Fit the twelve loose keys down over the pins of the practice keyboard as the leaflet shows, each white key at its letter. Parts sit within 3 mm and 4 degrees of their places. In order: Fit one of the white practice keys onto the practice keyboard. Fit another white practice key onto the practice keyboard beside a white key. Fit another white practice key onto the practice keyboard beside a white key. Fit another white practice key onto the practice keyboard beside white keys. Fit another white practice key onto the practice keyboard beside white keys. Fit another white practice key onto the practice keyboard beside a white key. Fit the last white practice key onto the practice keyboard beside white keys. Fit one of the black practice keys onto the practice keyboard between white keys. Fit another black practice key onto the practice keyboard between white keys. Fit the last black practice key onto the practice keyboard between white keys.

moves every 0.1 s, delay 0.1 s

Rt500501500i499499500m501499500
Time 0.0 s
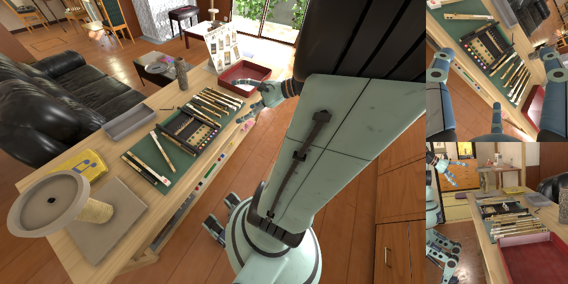C555 R528592358427561529524483596142t500418647i571541647m429541647e530506281

Rt500503500i495497501m505497501
Rt500521506i479488506m521488506
Rt500531507i479488505m521488505
Rt500531506i479488504m521488504
Rt500531502i485491501m515491501
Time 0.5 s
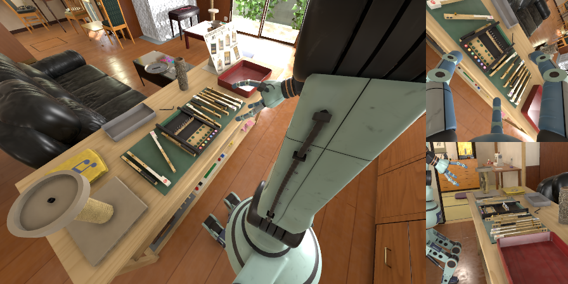C555 R528592358427561529524483596124t500429650i560535650m440535650e530506281

Rt500529498i488493499m512493499
Rt500523497i491495498m509495498
Rt500517495i493496498m507496498
Rt500512494i493496497m507496497
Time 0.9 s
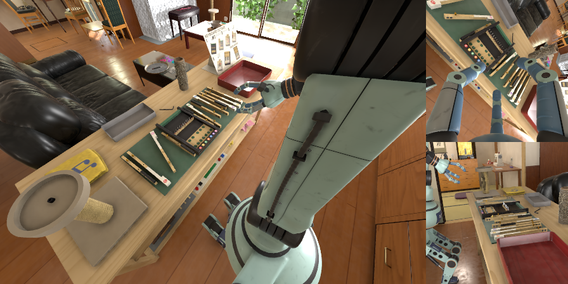C555 R528592358427561529524483596063t500472652i539523651m461523651e530506281

Ri493496497m507496497
Ri494496497m506496497
Ri496498498m504498498
hold
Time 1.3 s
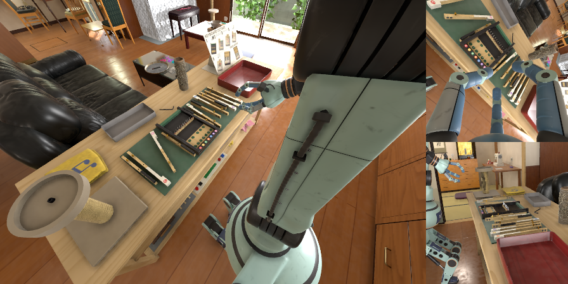C555 R528592358427561529524483596042t500484646i531517647m469517647e530506281

B500499501
B502495502
B503490504
B505485506
B506481508
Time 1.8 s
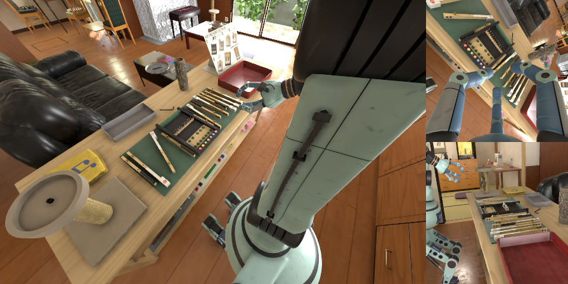C555 R528592358427562529524483596040t500484646i530517647m470517647e530506281

B508476510
B509473511
B510470512
B511468514
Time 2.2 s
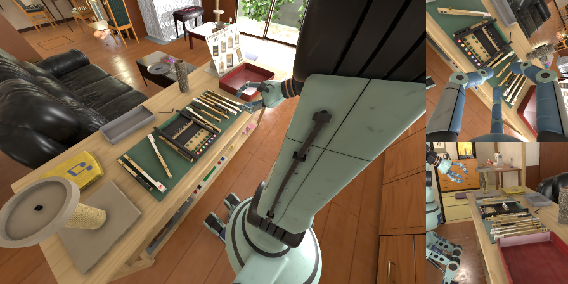C555 R528592358427561529524483596040t500484646i530517647m470517647e530506281

B511465515
B511464515
B512464515
B512465515
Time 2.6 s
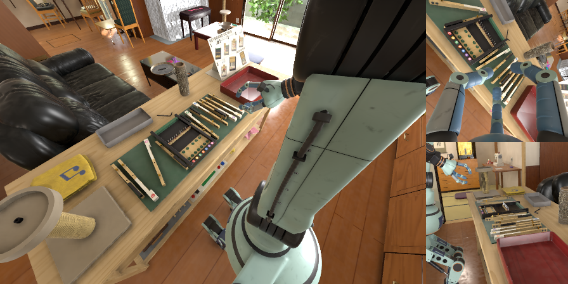C555 R528592358427562529524483596040t500484646i530517647m470517647e530506281

B512465515
B511467514
B510468513
B510471512
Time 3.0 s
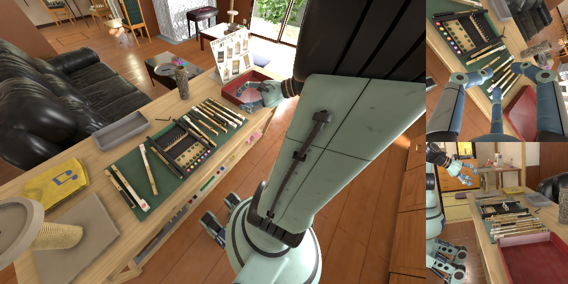C555 R528592358427561529524483596040t500484646i530517647m470517647e530506280

B509475511
B507478509
B505482507
B504487505
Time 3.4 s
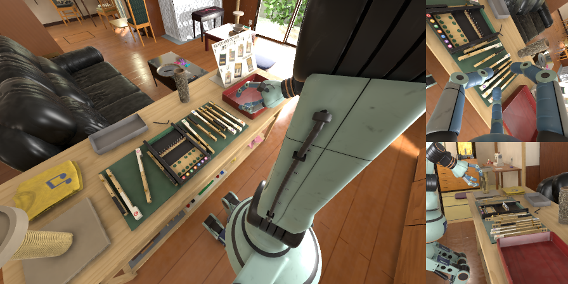C555 R528592358427562529524483596040t500484646i530517647m470517647e530506280

B503492504
hold
hold
hold
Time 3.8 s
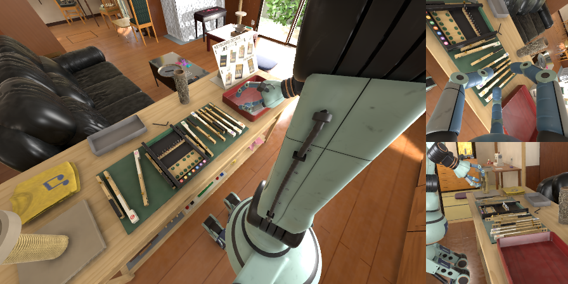C555 R528592358427561529524483596040t500484646i530517647m470517647e530506280

hold
hold
hold
hold
